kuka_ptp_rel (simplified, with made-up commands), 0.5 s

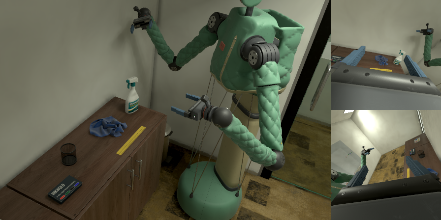R joints 14 33 21 131 -75 78 -4, 582 -315 589, 37 92 -12, 84 -39 -38, 107. L joints -1 36 28 128 -76 68 -31, 590 396 512, 55 -83 -10, -82 -56 11, 110. Torso joints 906. Camera 1125 1451 1276, -33 -75 -57, -94 33 10

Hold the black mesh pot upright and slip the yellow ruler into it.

R: PTP_REL {A1 0.30, A2 -1.34, A3 -13.01, A4 0.08, A5 -18.06, A6 -2.85, A7 -2.79}
R: GRIP(94.0)
L: PTP_REL {A1 3.48, A2 -1.70, A3 -12.45, A4 -4.06, A5 -16.12, A6 -6.64, A7 0.47}
